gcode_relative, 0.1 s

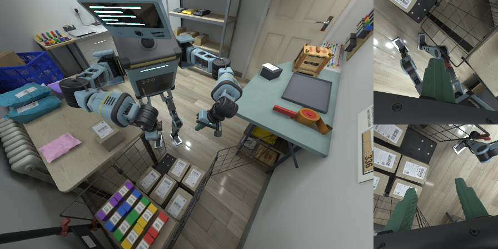R 530 -130 947, -33 4 -94, -90 29 33, 54. L 592 82 948, -35 -39 -85, -36 -79 50, 0. Base. Camera 956 -135 1490, -58 25 -77, 41 91 -2

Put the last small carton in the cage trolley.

T2 G91 G1 X0.0 Y0.0 Z0.0 A0.0 B0.0 C0.0 S0.3
M100 (base) -5.5 -2.6 -3.4
